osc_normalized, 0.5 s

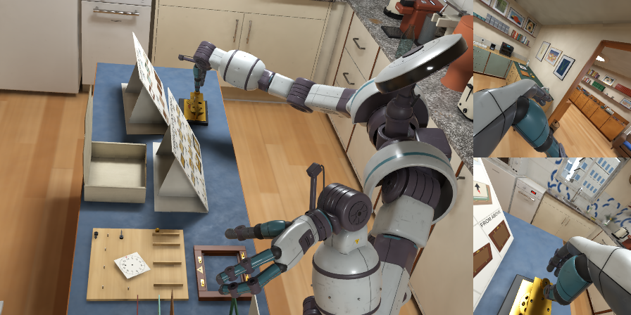R 667 -878 114, 2 -5 -100, -3 -100 5, 30, tips 21 33 154, 34 83 155, 9 83 154. L 470 635 610, 90 3 -44, -2 -99 -11, 119, tips 21 14 152, 30 -130 154, 6 -130 154. Base. Camera 520 1418 1396, -3 -81 -58, -99 -7 15

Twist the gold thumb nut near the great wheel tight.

[-0.004, 0.105, 0.132, -0.073, 0.001, 0.492, 0.50, 0.000, 0.000, 0.000, 0.000, 0.000, 0.000, 0.000, 0.000, 0.000, 0.000, 0.000, 0.000, 0.000, 0.000, 0.000, -1.00, 0.000, 0.000, 0.000, 0.000, 0.000, 0.000, 0.000, 0.000, 0.000, 0.000, 0.000, 0.000]
